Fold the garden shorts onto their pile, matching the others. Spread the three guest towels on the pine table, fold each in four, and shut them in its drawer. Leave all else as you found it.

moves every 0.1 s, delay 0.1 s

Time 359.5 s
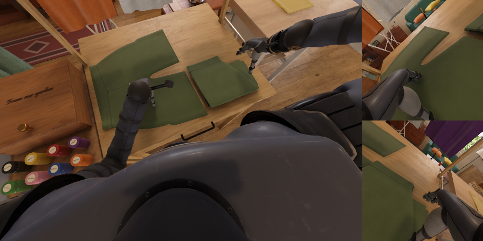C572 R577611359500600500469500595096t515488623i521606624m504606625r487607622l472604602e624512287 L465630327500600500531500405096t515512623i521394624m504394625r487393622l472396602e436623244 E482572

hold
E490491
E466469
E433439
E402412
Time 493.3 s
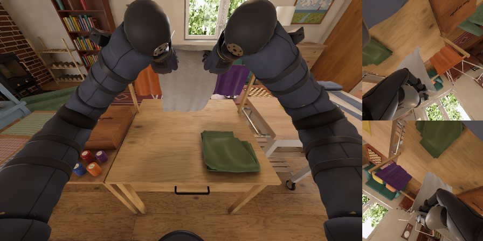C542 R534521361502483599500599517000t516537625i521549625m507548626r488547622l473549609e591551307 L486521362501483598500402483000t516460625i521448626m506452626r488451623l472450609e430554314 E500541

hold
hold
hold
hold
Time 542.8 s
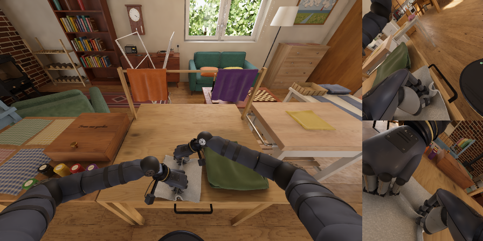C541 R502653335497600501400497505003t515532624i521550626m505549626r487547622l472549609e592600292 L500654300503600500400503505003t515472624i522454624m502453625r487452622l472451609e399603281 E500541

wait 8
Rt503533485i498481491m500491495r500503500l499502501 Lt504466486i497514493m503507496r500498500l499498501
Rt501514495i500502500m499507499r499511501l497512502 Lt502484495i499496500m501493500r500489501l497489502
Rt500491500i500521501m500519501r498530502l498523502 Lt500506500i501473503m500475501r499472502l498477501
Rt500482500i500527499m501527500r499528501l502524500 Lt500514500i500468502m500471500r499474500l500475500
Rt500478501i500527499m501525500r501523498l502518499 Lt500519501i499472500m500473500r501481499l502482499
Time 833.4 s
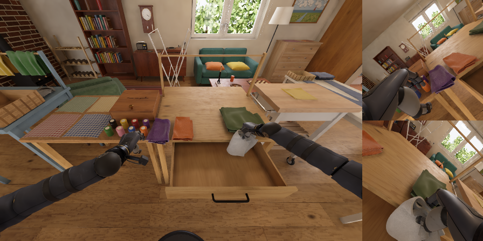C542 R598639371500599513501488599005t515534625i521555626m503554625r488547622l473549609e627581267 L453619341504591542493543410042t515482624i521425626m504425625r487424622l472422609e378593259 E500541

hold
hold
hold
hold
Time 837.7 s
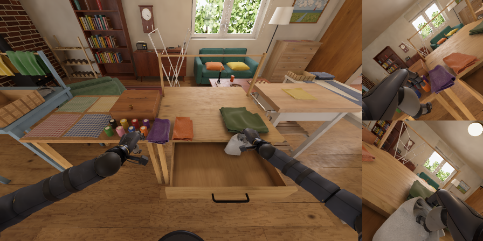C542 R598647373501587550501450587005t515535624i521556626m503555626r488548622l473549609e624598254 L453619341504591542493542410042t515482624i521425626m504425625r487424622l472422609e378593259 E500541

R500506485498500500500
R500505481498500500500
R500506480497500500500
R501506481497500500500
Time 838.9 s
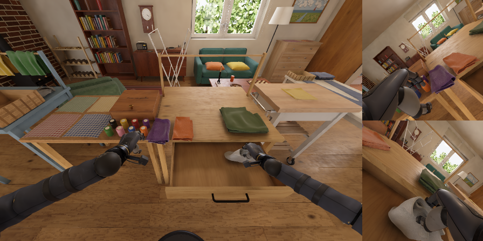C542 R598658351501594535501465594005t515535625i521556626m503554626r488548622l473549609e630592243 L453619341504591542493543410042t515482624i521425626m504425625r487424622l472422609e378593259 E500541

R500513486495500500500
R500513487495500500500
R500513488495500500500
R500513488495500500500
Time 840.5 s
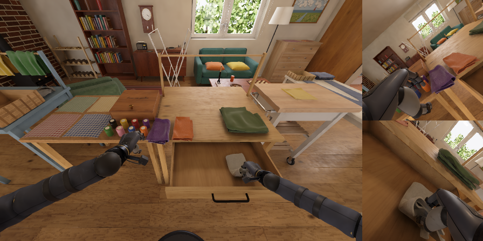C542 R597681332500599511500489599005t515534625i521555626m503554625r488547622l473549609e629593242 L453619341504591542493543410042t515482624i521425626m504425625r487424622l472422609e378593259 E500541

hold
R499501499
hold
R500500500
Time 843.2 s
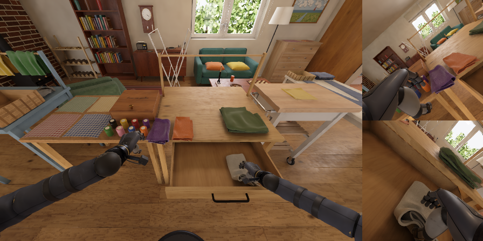C542 R597681332500599511501489599062t515508625i521585625m504585625r488586622l472588609e629593242 L453619341504591542493543410042t515482624i521425626m504425625r487424622l472422609e378593259 E500541

R500493498
R500490498
R500489497
R500488496499500500500
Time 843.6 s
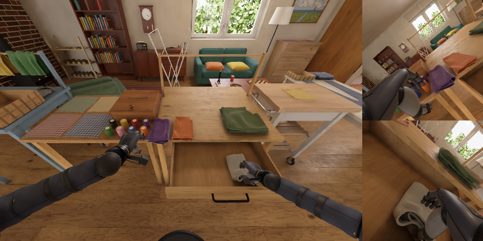C542 R598678331500599511501489599062t515508625i521585625m504585625r488586622l472588609e631590241 L453619341504591542493543410042t515482624i521425626m504425625r487424622l472422609e378593259 E500541

R500488495
R500486495499500500500
R500485495
R500482497499500500500
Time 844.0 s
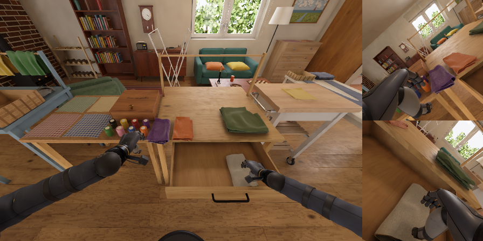C542 R597673329500600510501490600062t515508625i521585625m504585625r488586622l472588609e633587240 L453619341504591542493543410042t515482624i521425626m504425625r487424622l472422609e378593259 E500541

R500480498498500500500
R499477500
R499476500499500500500
R498476502
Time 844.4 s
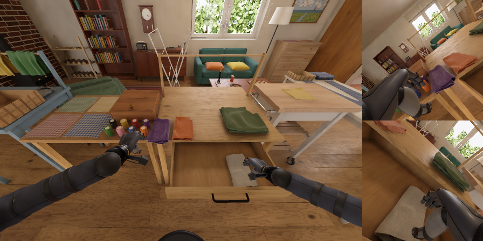C542 R597663328500600508501492600062t515508625i521585625m504585625r488586622l472588609e636578240 L453619341504591542493543410042t515482624i521425626m504425625r487424622l472422609e378593259 E500541

R493476506499500500500
R487476511e500496509
R480477517499500500500
R476478521
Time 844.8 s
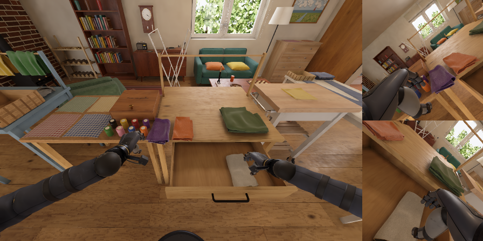C542 R593652332501600507501493600062t515508625i521585625m504585625r488586622l472588609e636577244 L453619341504590542493543410042t515482624i521425626m504425625r487424622l472422609e378593259 E500541

R478481518499500500500
R483486514
R491493508
hold
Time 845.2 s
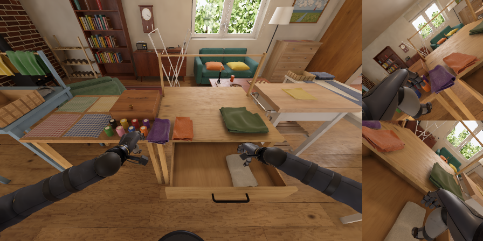C542 R584645339500600505501495600062t515508625i521585625m504585625r488586622l472588609e633582249 L453619341504591542493543410042t515482624i521425626m504425625r487424622l472422609e378593259 E500541

hold
hold
R493498506t500507500i500491500m500492500r500492500l500492500
R484495514t500511500i500487500m500488500r500488500l500489500
R475492522500499500500t500511500i500488500m500488500r500488500l500490499
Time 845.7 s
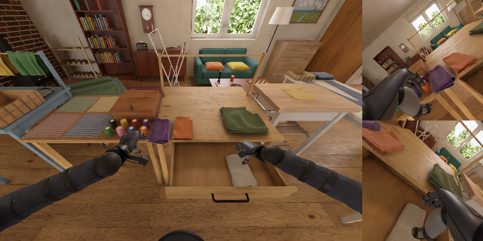C542 R582644341500600506501494600055t515511625i521581625m504581625r488582622l473583610e631585253 L453619341504590542493543410042t515482624i521425626m504425625r487424622l472422609e378593260 E500541

R469490526t500510500i500495500m500495500r500495500l500492499
R466490528500499500500t500503500i500496500m500496500r500496500l500496500
R465491528t500503500l500497500
R465493527500499500500t500503499m500498500
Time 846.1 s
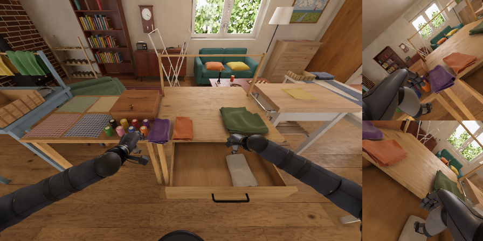C542 R569640353500600505499495600036t515521625i521572625m504572625r488573622l473574609e621594266 L453619341504591542493543410042t515482624i521425626m504425625r487424622l472422609e378593259 E500541

R465494527t501512497i500494499m500496499e472509533
R465495527500499500500t500504499i500499500m500499500
R464496527t500498500i500501500
R463498526501499500500
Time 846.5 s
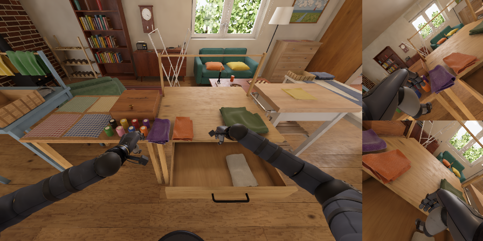C542 R555638363500600505498495600024t515529623i521567625m504569625r488571622l473573609e611597277 L453619341504590542493543410042t515482624i521425626m504425625r487424622l472422609e378593259 E500541

R462499525501499500500t500496501
R461500525500499500500m500501500
R459500526500499500500
R457501526500499500500
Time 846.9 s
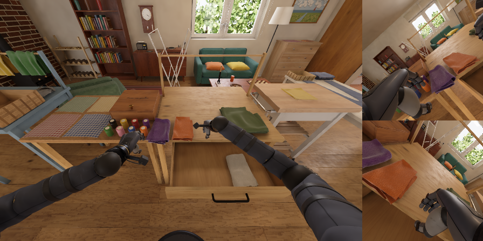C542 R536638377500600504497496600032t515523624i521570625m504570625r488571622l473573609e590599293 L453619341504591542493543410042t515482624i521425626m504425625r487424622l472422609e378593259 E500541

R458502526500499500500
R461502524500499500500e458490520
R464502522500499500500e460488517
R469503520e463489513
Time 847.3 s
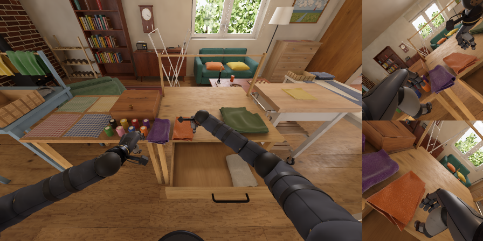C542 R518639388500600503495497600032t515523624i521570625m504571625r488571622l473573609e571595302 L453619341504590542493543410042t515482624i521425626m504425625r487424622l472422609e378594259 E500541

R474506518500499500500
R480511516
R484516514
R489516511
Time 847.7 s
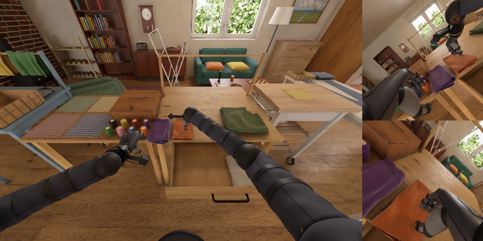C542 R508642396500600503494497600032t515523624i521570625m504571625r488571622l473573609e556591305 L453619341504591542493542410042t515482624i521425626m504425625r487424622l472422609e378594259 E500541

R494512507
R498506503
R500502501
hold
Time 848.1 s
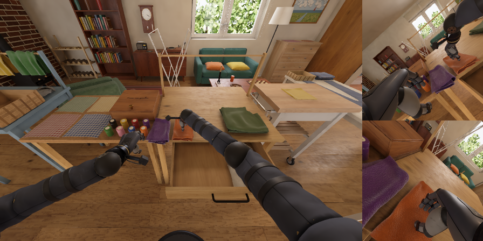C542 R505647398500600503494497600032t515523624i521570625m504571625r488571622l473573609e552590306 L453619341504591542493543410042t515482624i521425626m504425625r487424622l472422609e378593259 E500541

hold
R500503500
R500506500
R500508500e497497502
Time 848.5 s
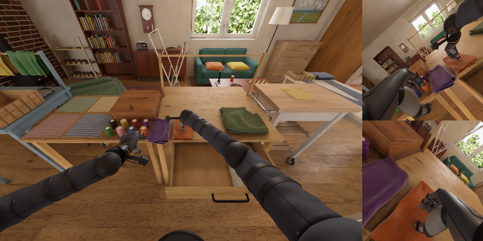C542 R505648398500600503494497600032t515523624i521570625m504571625r488571622l473573609e551590305 L453619341504591542493543410042t515482624i521425626m504425625r487424622l472422609e378594259 E500541

R500509500e499495503
R500507501
R500506500
R500505500
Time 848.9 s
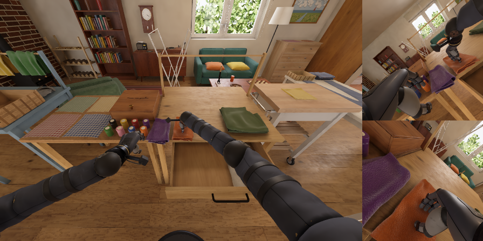C542 R505651399500600503494497600032t515523624i521570625m504570625r488571622l473573609e550589306 L453619341504591542493542410042t515482624i521425626m504425625r487424622l472422609e378594259 E500541

R501505500e499498502
R501504500499500500500i500501501m500500501
hold
Rr499500500
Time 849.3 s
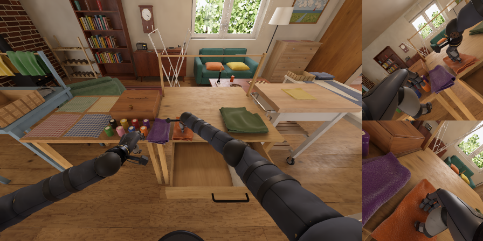C542 R505651399500600503494497600032t515523624i521570625m504570625r488571622l473573609e550588307 L453619341504590542493543410042t515482624i521425626m504425625r487424622l472422609e378594260 E500541

hold
hold
R501504498
R501504495
R501504492
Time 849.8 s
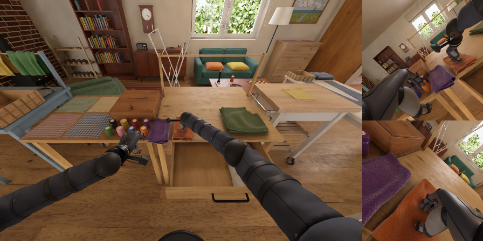C542 R505651398500600503494497600031t515525624i521571626m504571626r487571622l473573609e551589306 L453619341504590542493543410042t515482624i521425626m504425625r487424622l472422609e378593259 E500541

R502504489r501499500
R502504488
R502504487t500498501i499500499r501499499
R503504488t500497501m500499499
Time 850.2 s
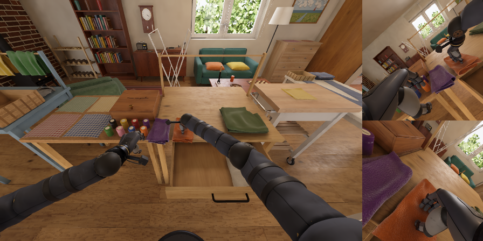C542 R505651394500600503494497600031t515525624i521571626m504571626r488571622l473573609e556591306 L453619341504590542493543410042t515482624i521425626m504425625r487424622l472422609e378593259 E500541

R503504488i500499499
R502504490i500499500r499501500
R501504492t500496501
hold
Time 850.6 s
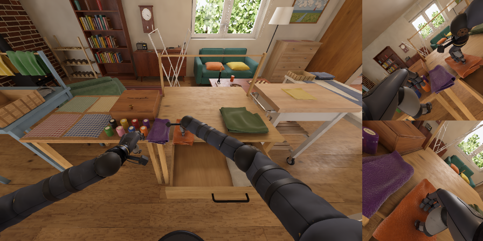C542 R506651390500600503494497600031t515525624i521571625m504571625r488571621l473573609e561593304 L453619341504590542493543410042t515482624i521425626m504425625r487424622l472422609e378593259 E500541

R501504498i500499500
Rt500496500
Rr500500501
hold
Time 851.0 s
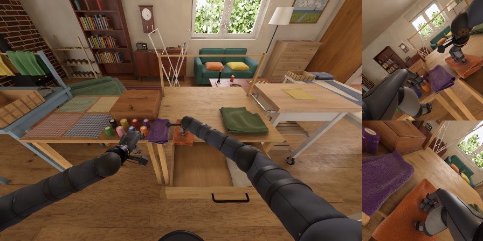C542 R506651390500600503494497600032t515524625i521571625m504571625r487571621l473573609e561593304 L453619341504590542493543410042t515482624i521425626m504425625r487424622l472422609e378593259 E500541

Rt500496500i501499500
hold
Ri500498500
Rt500496501
Rt500502500r500495500l500495500
Rt500507499i500497499m500498500
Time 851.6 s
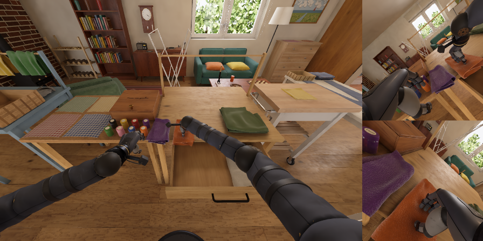C542 R506651390500600503494497600032t515523624i521570625m504570625r487570622l473572609e561593304 L453619341504590542493543410042t515482624i521425626m504425625r487424622l472422609e378593259 E500541

Rt501510498i500495499
R501501498500500500500t500501500i500502501m500505501r500505501l499505501
R501496498501501500500t500480503i500520503m500521503r500517502l499518500
R501491498502501500500t500464501i500535500m500532501r500535501l498526498
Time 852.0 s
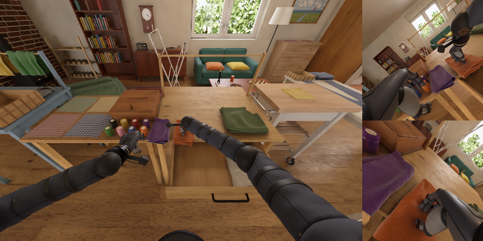C542 R506650389500600504494496600035t515525625i521574627m504575626r487573623l472575610e562594304 L453619341504591542493543410042t515482624i521425626m504425625r487424622l472422609e378593259 E500541

R501487497502501500500t500465499i500531498m500528500r501528500l500524495
R501488495504501500500t500469494i500520495m500521497r501518498l501516494
R500490492506501500500t500488497i500507498m500509498r500510497l501510495e513501498
R500493484509501500500t500497499i500502499
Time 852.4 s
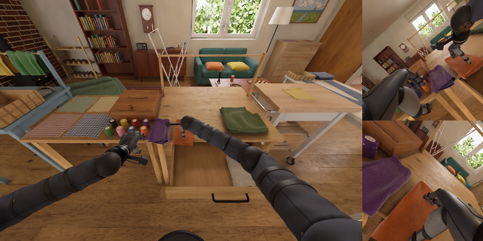C542 R506646387500600510496490599096t515485622i521604625m504607625r488602623l473599605e567594303 L453619341504590542493543410042t515482624i521425626m504425625r487424622l472422609e378593259 E500541

R499494475512501501500l499506497
R499497468514502501500r500502500
R499498465515502501500m500499500
R499499467514501500500
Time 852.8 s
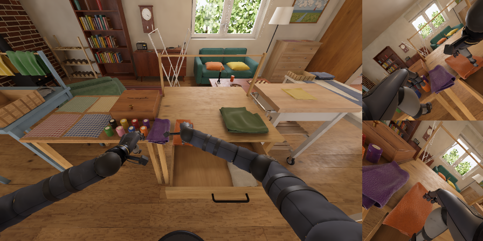C542 R505643375499595530498470595096t515488623i521606624m504607625r488607621l472604602e577602296 L453619341504591542493543410042t515482624i521425626m504425625r487424622l472422609e378593259 E500541

R499500471514501500500e513515484
R499505475515501500500e509514485
R499510478515501500500
R499515480514501500500
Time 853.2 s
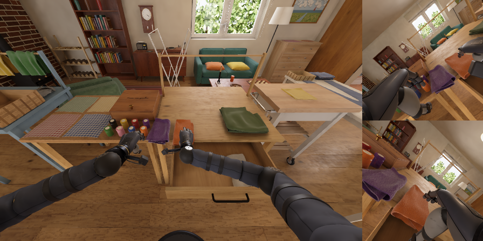C542 R505645364500586551500449586096t515488623i521606624m504606625r488607622l472604602e581609289 L453619341504591542493542410042t515482624i521425626m504425625r487424622l472422609e378593259 E500541

R499519482514501500500
R499519486515501500500
R500519491515500500500
R500517499512500500500
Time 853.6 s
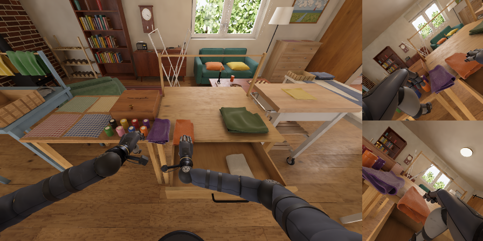C542 R505653359501573569501431573096t515488623i521606624m504606625r488607622l472604602e579616281 L453619341504591542493543410042t515482624i521425626m504425625r487424622l472422609e378593259 E500541

R499514508509500500500
R499510513506500500500
R501507513504500500500
R500504509503500500500
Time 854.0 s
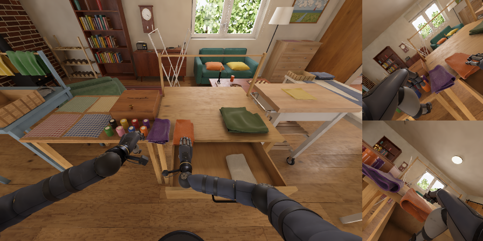C542 R505657363501565576500424565096t515488623i521606624m504606625r488607622l472604602e575618281 L453619341504591542493543410042t515482624i521425626m504425625r487424622l472422609e378593259 E500541

Re498498504
hold
hold
hold
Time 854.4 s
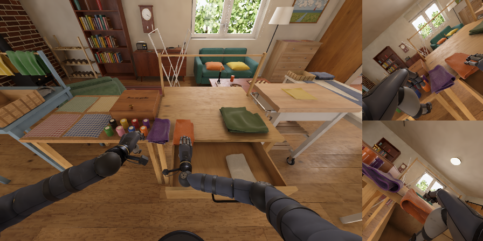C542 R505657364501564577500423564096t515488623i521606624m504606625r488607622l472604602e574617282 L453619341504591542493543410042t515482624i521425626m504425625r487424622l472422609e378593259 E500541

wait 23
R500499503
R500498506501500500500
R500498510502500500500
R501498513503500500500
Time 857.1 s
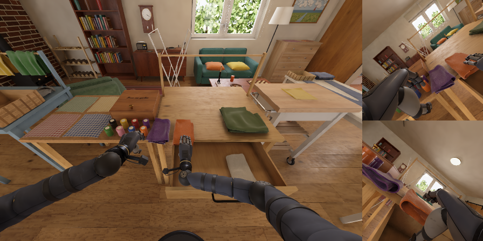C542 R505657367501563578500422563096t515488623i521606624m504606625r488607622l472604602e573617283 L453619341504591542493543410042t515482624i521425626m504425625r487424622l472422609e378593259 E500541

R500497513503500500500
R500498513502500500500
R500499513502500500500
R500500512502500500500
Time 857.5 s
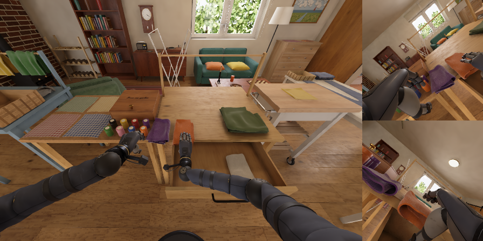C542 R505656373501560580500420560096t515488623i521606624m504606625r488607622l472604602e570616285 L453619341504591542493543410042t515482624i521425626m504425625r487424622l472422609e378593259 E500541

R500500512502500500500
R501500512
R500500511501500500500
R500500510502500500500
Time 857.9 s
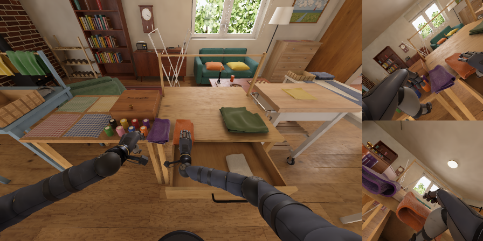C542 R505656378501558581500419558096t515488623i521606624m504606625r488607622l472604602e567615286 L453619341504591542493543410042t515482624i521425626m504425625r487424622l472422609e378593259 E500541

R500500510
R500500509
R500498508
R500498507
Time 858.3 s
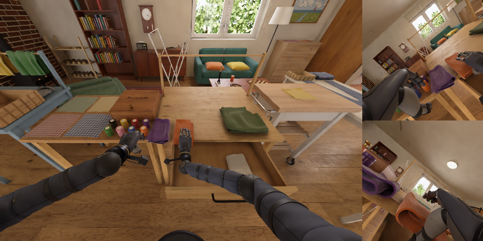C542 R505656382501557582500418557096t515488623i521606624m504606625r488607622l472604602e565614288 L453619341504591542493543410042t515482624i521425626m504425625r487424622l472422609e378593259 E500541

R501498505
R501498503
R500499502
hold
